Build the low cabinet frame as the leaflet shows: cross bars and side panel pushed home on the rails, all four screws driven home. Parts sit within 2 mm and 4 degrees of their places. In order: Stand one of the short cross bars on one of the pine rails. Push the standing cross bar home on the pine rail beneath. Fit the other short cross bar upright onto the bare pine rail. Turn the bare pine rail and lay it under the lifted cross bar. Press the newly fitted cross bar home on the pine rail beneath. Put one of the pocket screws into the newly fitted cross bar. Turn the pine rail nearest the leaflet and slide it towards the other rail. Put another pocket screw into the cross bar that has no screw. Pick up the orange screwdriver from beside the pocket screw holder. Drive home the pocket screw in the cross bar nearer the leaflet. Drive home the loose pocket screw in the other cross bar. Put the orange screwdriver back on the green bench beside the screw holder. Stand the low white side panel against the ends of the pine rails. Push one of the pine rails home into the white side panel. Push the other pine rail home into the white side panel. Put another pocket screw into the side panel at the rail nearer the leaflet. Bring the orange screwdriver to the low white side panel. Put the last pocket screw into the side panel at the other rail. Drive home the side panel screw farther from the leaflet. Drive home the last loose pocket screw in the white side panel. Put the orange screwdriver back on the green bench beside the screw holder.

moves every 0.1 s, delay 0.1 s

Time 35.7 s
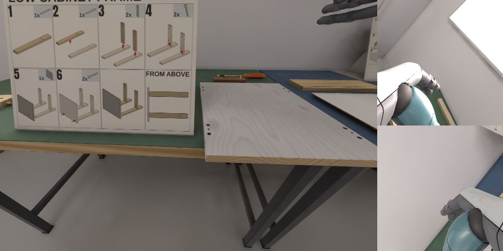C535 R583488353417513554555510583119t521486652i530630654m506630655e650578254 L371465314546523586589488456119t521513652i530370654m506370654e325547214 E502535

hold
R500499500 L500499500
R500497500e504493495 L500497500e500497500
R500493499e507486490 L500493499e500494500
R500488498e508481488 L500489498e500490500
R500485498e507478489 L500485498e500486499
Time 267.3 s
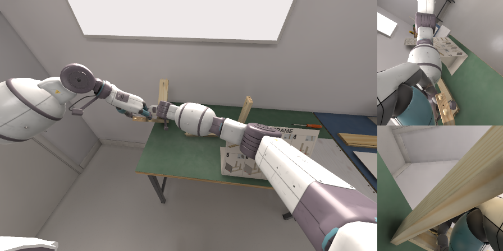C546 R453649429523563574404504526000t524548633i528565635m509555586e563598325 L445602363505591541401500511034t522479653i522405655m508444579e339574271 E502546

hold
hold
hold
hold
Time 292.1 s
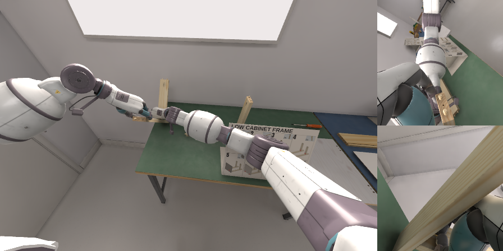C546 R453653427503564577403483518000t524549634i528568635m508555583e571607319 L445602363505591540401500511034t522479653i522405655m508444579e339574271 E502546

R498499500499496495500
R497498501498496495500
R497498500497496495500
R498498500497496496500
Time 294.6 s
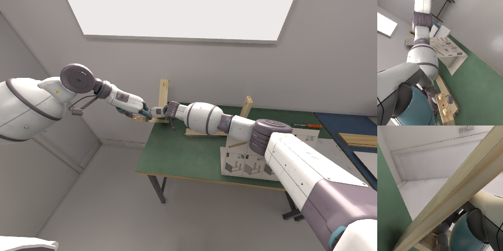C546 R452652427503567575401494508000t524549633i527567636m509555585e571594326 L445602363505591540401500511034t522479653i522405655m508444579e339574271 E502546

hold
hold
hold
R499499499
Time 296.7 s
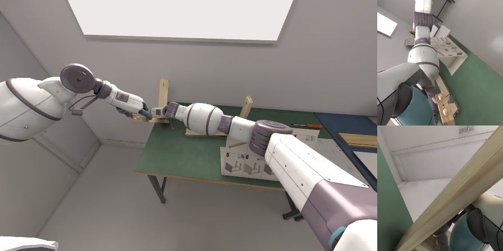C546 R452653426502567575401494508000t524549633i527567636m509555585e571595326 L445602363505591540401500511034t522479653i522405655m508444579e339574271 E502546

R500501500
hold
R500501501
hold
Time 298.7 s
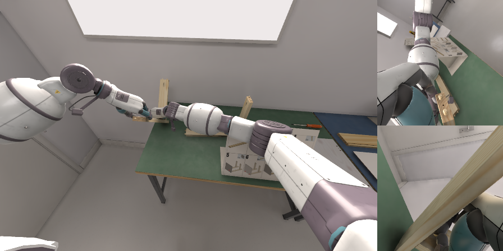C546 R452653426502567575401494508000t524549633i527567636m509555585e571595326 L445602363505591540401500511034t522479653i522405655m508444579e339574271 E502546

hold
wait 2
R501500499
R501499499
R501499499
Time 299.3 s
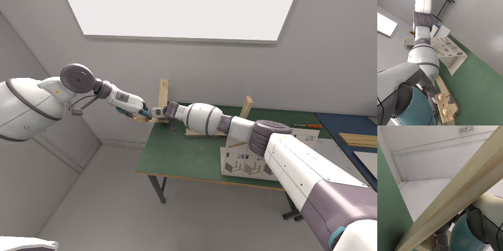C546 R452653426503567575401494508000t524549633i527567636m509555585e571595326 L445602363505591540401500511034t522479653i522405655m508444579e339574271 E502546

R500499498
R500499498
hold
hold
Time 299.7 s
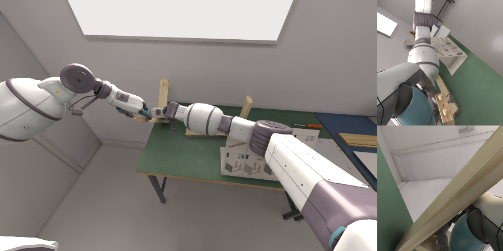C546 R452653426503567575401494508000t524549633i527567636m509555585e571595326 L445602363505591540401500511034t522479653i522405655m508444579e339574271 E502546

hold
R500501501
R501501501
hold
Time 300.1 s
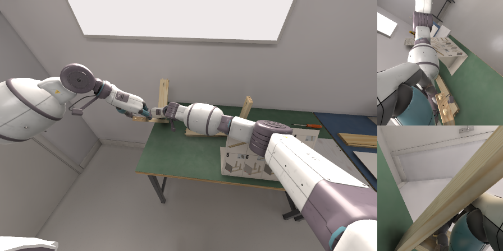C546 R452653426503567575401494508000t524549633i527567636m509555585e571595326 L445602363505591540401500511034t522479653i522405655m508444579e339574271 E502546

R501500500
R501500500
hold
hold
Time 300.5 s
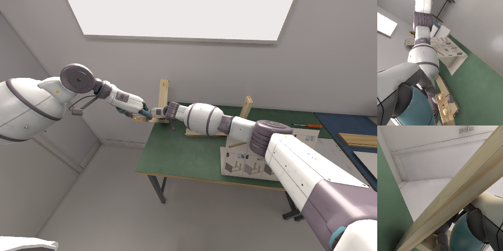C546 R452653426503567575401494508000t524549633i527567636m509555585e571595326 L445602363505591540401500511034t522479653i522405655m508444579e339574271 E502546

hold
hold
R500501500
R499501500
hold
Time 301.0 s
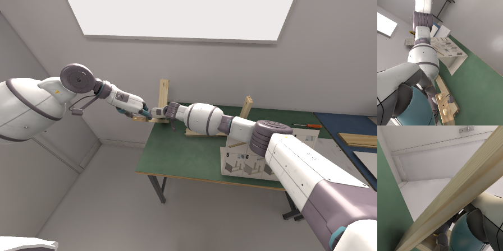C546 R452653426503567575401494508000t524549633i527567636m509555585e571595326 L445602363505591540401500511034t522479653i522405655m508444579e339574271 E502546

R498500500
hold
R498500500
hold
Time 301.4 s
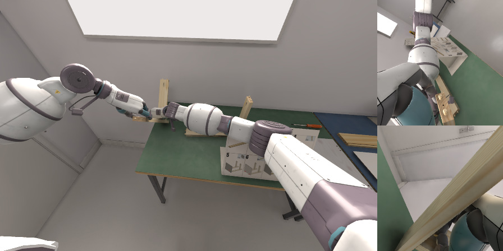C546 R452653426503567575401494508000t524549633i527567636m509555585e571595326 L445602363505591540401500511034t522479653i522405655m508444579e339574271 E502546

hold
R501500499
R502500499
hold
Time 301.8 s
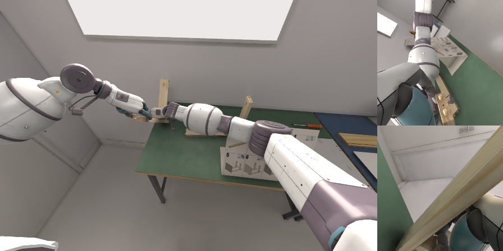C546 R452653426503567575401494508000t524549633i527567636m509555585e571595326 L445602363505591540401500511034t522479653i522405655m508444579e339574271 E502546

R501500500
R501500499
hold
R500500500
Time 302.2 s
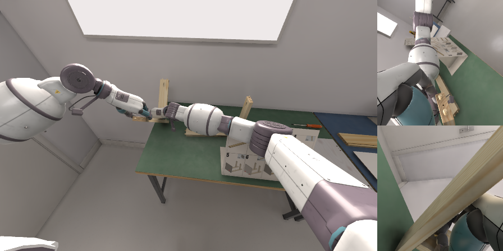C546 R452653426502567575401494508000t524549633i527567636m509555585e571595326 L445602363505591540401500511034t522479653i522405655m508444579e339574271 E502546

R499501500
R498500500
R498500500
hold
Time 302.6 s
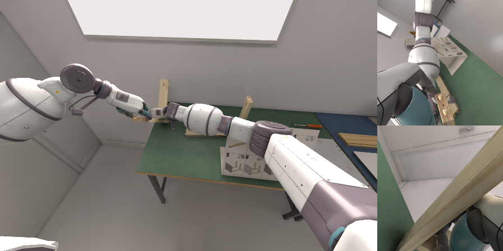C546 R452653426502567575401494508000t524549633i527567636m509555585e571596326 L445602363505591540401500511034t522479653i522405655m508444579e339574271 E502546

hold
hold
R501500499
R502500499
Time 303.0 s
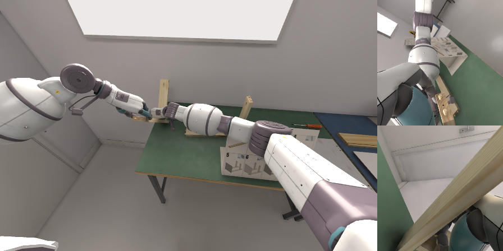C546 R451653426502567575401494508000t524549633i527567636m509555585e571595326 L445602363505591540401500511034t522479653i522405655m508444579e339574271 E502546

hold
R501501500
hold
hold
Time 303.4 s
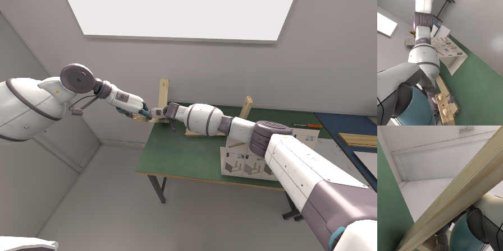C546 R452653426502567575401494508000t524549633i527567636m509555585e571596326 L445602363505591540401500511034t522479653i522405655m508444579e339574271 E502546

R499500499
R498500499
R498500500
hold
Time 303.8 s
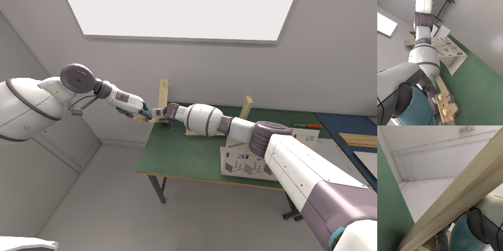C546 R452654425502567575401494508000t524549633i527567636m509555585e571596325 L445602363505591540401500511034t522479653i522405655m508444579e339574271 E502546

hold
R501500499
hold
hold
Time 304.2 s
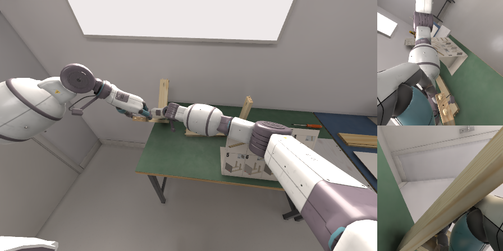C546 R452654425503567575401494508000t524549633i527567636m509555585e571596326 L445602363505591540401500511034t522479653i522405655m508444579e339574271 E502546

hold
hold
hold
hold
R501501501t500501500
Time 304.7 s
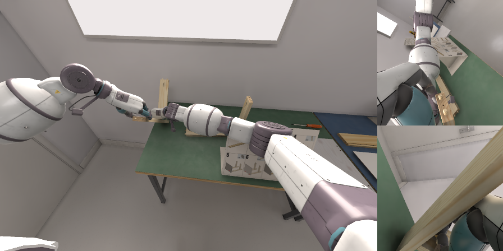C546 R452654425502567575401494508000t524549633i527567636m509555585e571596325 L445602363505591540401500511034t522479653i522405655m508444579e339574271 E502546

Ri500499500
Rt500499500i500501500
hold
Rt500497500i500503500m500500502
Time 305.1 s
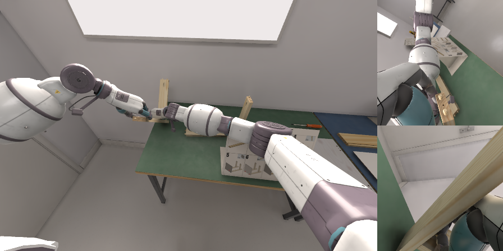C546 R452654426502567575401494508000t524549634i527567636m509555585e571596325 L445602363505591540401500511034t522479653i522405655m508444579e339574271 E502546

Rt500494500i499506500m500499504
Rt500494500i499507500m500499504
Rt500495500m500499504
Rm500500503
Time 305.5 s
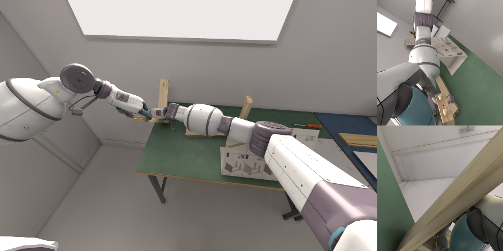C546 R452654426502567575401494508000t524544634i527573636m509554589e571596325 L445602363505591540401500511034t522479653i522405655m508444579e339574271 E502546

Rm500500503
Rm500501502
R500498499e501494503
R500495499m500501501e502492503
R500490500e502492504
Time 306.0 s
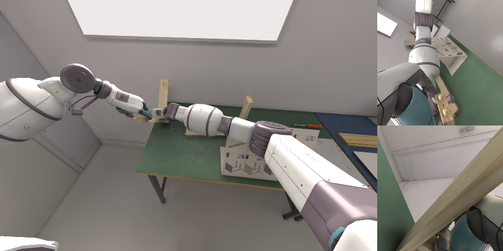C546 R452654425503567575401494508003t524542633i526575636m509554592e571595326 L445602363505591540401500511034t522479653i522405655m508444579e339574271 E502546

R500488502e502492504
R500486506e501489505
R500486509e499488506
R500491507e499491504
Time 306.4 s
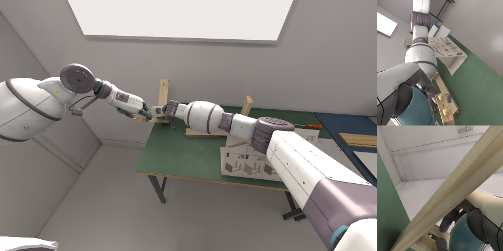C546 R452649426503566575401494508003t524542634i526575636m509554593e572592327 L445602363505591540401500511034t522479653i522405655m508444579e339574271 E502546

Re500497501 Lt503473494
hold
hold
R510493500t500497500i499503500
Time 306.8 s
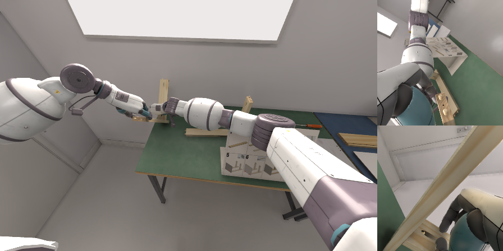C546 R452647428502567575401494508003t524542634i526575636m509554593e572590328 L445602363505591540401500512034t522479653i522405655m508444579e339574271 E502546

R518487499t500493500i499506500
R517485497500503504500t500490500i499509499
R508490491500507508500t500489500i499511499
R504493485500513512500t501490500i499511499
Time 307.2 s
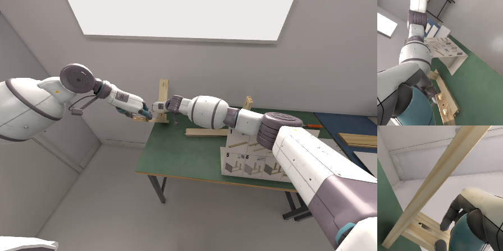C546 R457643428502566575401493510011t524536633i526581636m509554593e577589328 L445602363505591541401500512034t522479653i522405655m508444579e339574271 E502546

R505491482500517514500t500489505i498511505
R509493480500519516500t497488511i498509510
R512495481501520516500t496488515i497508514
R516499482500521515500t498490514i498510514
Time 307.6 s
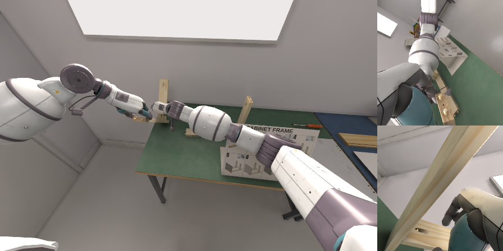C546 R459640421504568573408475529032t524522638i524595640m509554593e580607316 L446602363505591540401500512034t523479653i522405655m508444579e339574271 E502546

R518501483500522514500t502493510 L500501499
R523505484499523513500t502496505 L499507492499500500500
R526510485498523512500t502499502 L498516484
R529514488496522511500t501500500i500500501 L497526476498500501500
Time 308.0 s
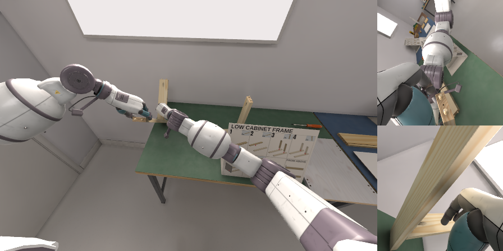C546 R466640414510572569427458554048t523511653i522605654m509554593e576627301 L445603362505592540401500512034t523479653i522405655m508444579e339574270 E502546

R531517491494522510500t501499500e488525471 L497533473498500501500
R533521496492522509500t498499499e488518479 L497539471497500500500
R533523500489522507500 L497542472497500500500
R531524504486520505500t498500500 L497544479497500500500
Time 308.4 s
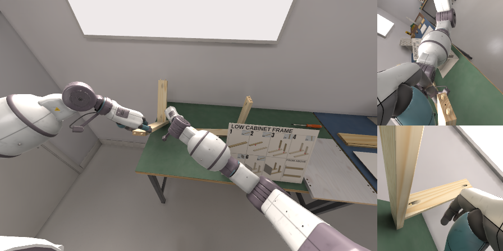C546 R479647410517579559453455576049t523511653i521605655m509554593e572638289 L444615352504593538401500512034t523479653i522405655m508444579e335572262 E502546

R527522506484519503500 L498544487497500500500
R523520507482518501500 L499545497497500500500t501473494
R519519506481518500500 L500546504497500500500
R516517505481518498500 L501547511497500500500
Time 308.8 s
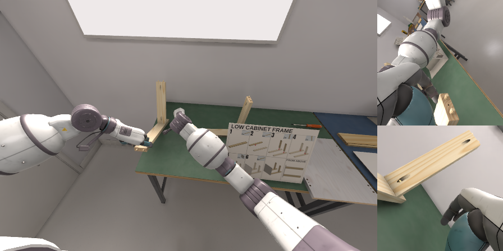C546 R491656411525590535477470593049t522511653i521605655m509554593e565639289 L443633345504594534401500512034t523479653i522405655m508444579e334575257 E502546

R515517503482517497500 L501548515497500501500
R512513501485515496500 L502546516497500501500e514526514
R509510500488511496500 L502544515
R504504500493507497500 L502540513498499500500
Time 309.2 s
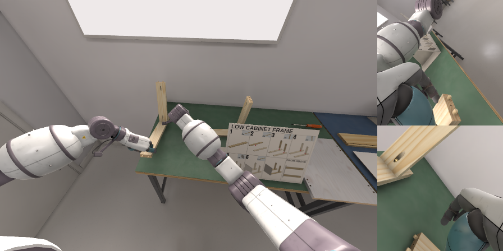C546 R498663411532595506499494600049t521511653i521605655m509554593e555636295 L444653350504595530401500512034t522479653i522405655m508444579e339585260 E502546

L501537510498499500500
R499499499 L501533506498500501500
L501529503
L500523501499500501500
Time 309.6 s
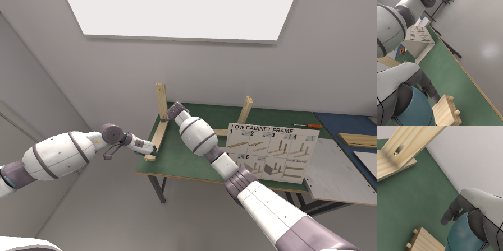C546 R499664410534594498505500600049t521511653i521605655m509554593e551634297 L445668354504596527401501511034t522479653i522405655m508444579e344594263 E502546

L500518500499500500500
L500513500
L500510500499500500500
L500505500
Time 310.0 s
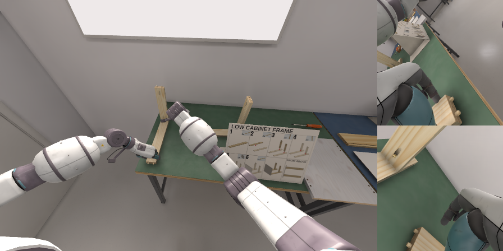C546 R499664410534594498505500600049t521511653i521605655m509554593e551634297 L445676354503596526401500512034t522479653i522405655m508444579e346598263 E502546

L500502500
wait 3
L500501500t501480496i503520496
Lt500493499i501507499
Lt500501500i500499500
hold
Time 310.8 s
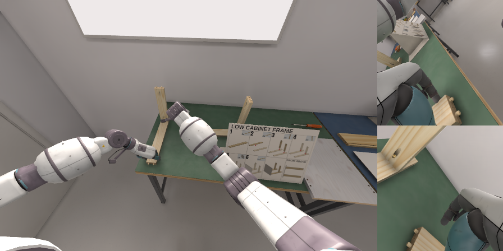C546 R499664410534594498505500600049t521511653i521605655m509554593e551634297 L444678354503597526401500511036t522480653i522404655m508444579e347598264 E502546

Lt500501500i500499500
hold
Lt500502500i500498500
Lt500507500i500494500m500501504
Lt500511500i500490500m500502508
Lt500507500i500493500m500502509
Li500498500m500501509
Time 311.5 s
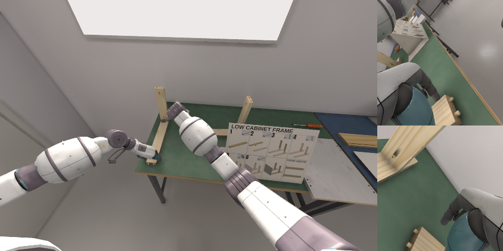C546 R499664410534594498505500600049t521511653i521605655m509554593e551634297 L444678354503597526401500511045t521487653i522397655m508445582e347598264 E502546

Lm500500506
L500499500t500499500m500499504
L500495500m500499502
L500488500
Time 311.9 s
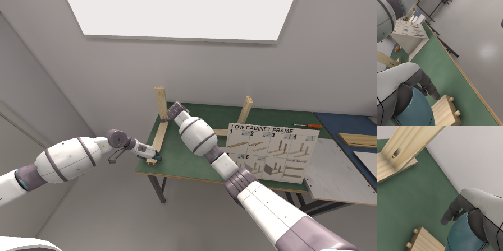C546 R499664410534594498505500600049t521511653i521605655m509554593e551634297 L444678354503597526401500511049t521490653i522395655m508446591e347598264 E502546

L499478500m500500501
L496469500
L491460499
L487455497
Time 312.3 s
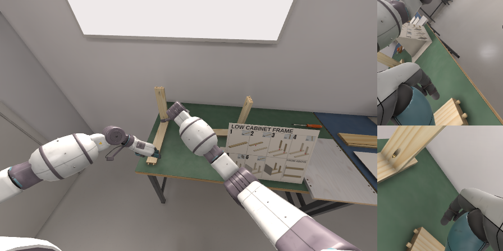C546 R499664410534594498505500600049t521511653i521605655m509554593e551634297 L444670354503597526401500511049t521489653i522395655m508446593e345595264 E502546

L481456496
L479462496
L485478498
L494492500
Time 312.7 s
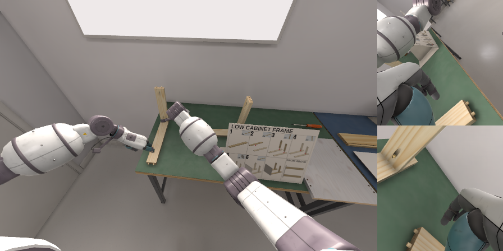C546 R499664411534594498505500600049t521511653i521605655m509554593e551634297 L437653353503596526401500511049t521489653i522395655m508446593e339584260 E502546

hold
hold
L500500500
R500504498500499500500
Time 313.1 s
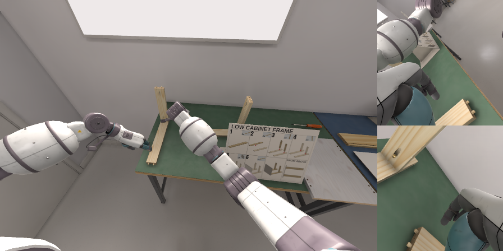C546 R499664410534594498505500600049t521511653i521605655m509554593e551634297 L436651353503597526401500511049t521489653i522395655m508446593e338583260 E502546

R500511495e506503496
R500519495500498500500e506504494
R500523497
R500524499
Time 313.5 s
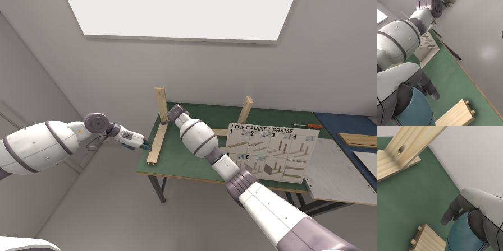C546 R499668409534594499504500600049t521511653i521605655m509554593e553635296 L436651353503597526401500511049t521489653i522395655m508446593e338583260 E502546

R500522499
R500516500
R500510500
R500508500
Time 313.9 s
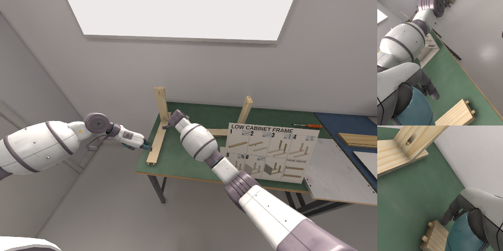C546 R499676409534594499503500600049t521511653i521605655m509554593e552636294 L436651353503597526401500511049t521489653i522395655m508446593e338583260 E502546

R500505500
R500505500
hold
Ri501501500
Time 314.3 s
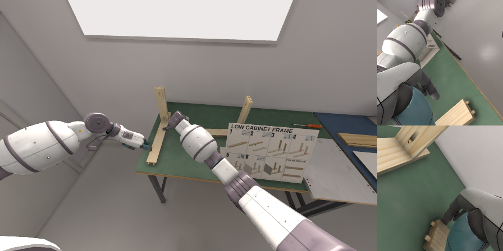C546 R499678410534594500503499600048t521511653i521605655m509554593e552637294 L436651353503597526401500511049t521489653i522395655m508446593e338583260 E502546

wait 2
R501503499
R501501499t500501500i501499498
Rt500503496i501495492
Rt501507489i502491487
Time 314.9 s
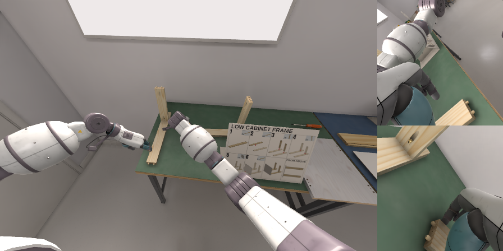C546 R499678409534594500503499600049t521511653i521606654m509554593e552637294 L436651353503597526401500511049t521489653i522395655m508446593e338583260 E502546

Rt503511482i502491486
Rt503512492i500497502
Rt501512505i500491506m500500497
Rt499510512i501487505m500499496
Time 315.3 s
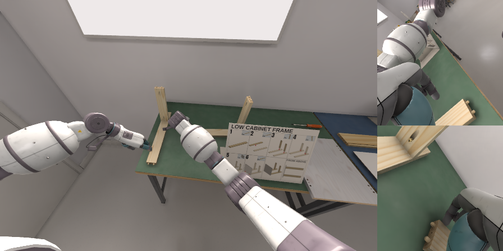C546 R499678409534594499503500600034t523521639i523596642m509554593e552637293 L436651353503597526401500511049t521489653i522395655m508446593e338583260 E502546

Rt500511508i503480498
Rt501517501i503478495m500500496
Rt502520497m500500496
Rt501523493i503480492m500500496
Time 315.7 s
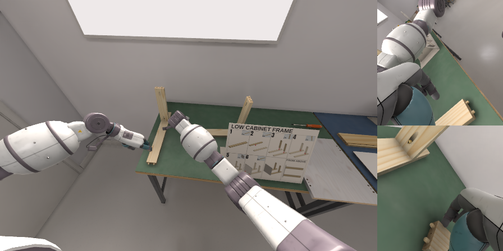C546 R499677409534594499503500600034t522520652i522594649m509554589e552637294 L436651353503597526401500511049t521489653i522395655m508446593e338583260 E502546

Rm500500496
Rm500500496
Rt502521494m500500496
Rt501516496i502485496m500500496
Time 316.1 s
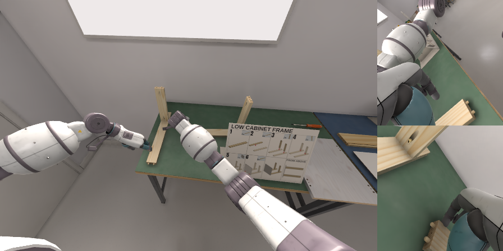C546 R499678409534594499503500600033t522521650i522595646m509554583e552637294 L436651353503597526401500511049t521489653i522395655m508446593e338583260 E502546

Rt501512497i502489497m500501497
R500502499t500509498i501491498
R500503500t500507499i501494499m500502499
R500504500t499504500i500497500m500501499
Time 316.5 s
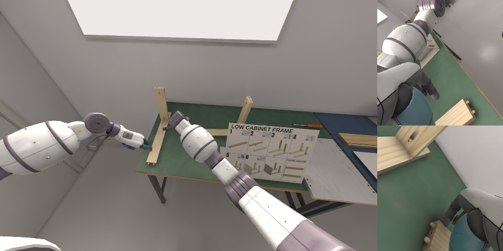C546 R499678409534594499503500600035t522519649i523594646m509555579e552637293 L436651353503597526401500511049t521489653i522395655m508446593e338583260 E502546

Rt500502500i500499500
Rt500501500i500501500m500500501
R500502500t501500500i500501500m500499503
Rt501506499i500495499m500499504
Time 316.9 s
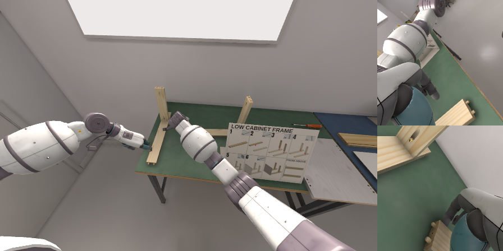C546 R499679409534594499503500600037t521518649i522595646m509556579e552637293 L436651353503597526401500511049t521489653i522395655m508446593e338583260 E502546

Rt502515498i502487498
Rt503524496i503480495m500500501
Rm500501498
Rt503522494i503481494m500501497
R500501500
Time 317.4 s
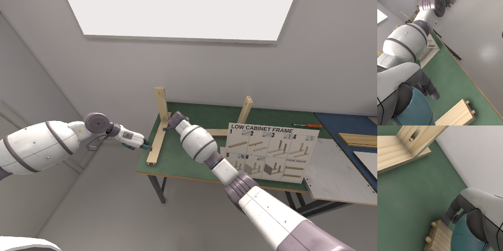C546 R499679409534594499503500600034t521520648i523594646m509555582e552637293 L436651353503597526401500511049t521489653i522395655m508446593e338583260 E502546

hold
Rt503522495m500500499
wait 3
R500499500
R500497500
hold
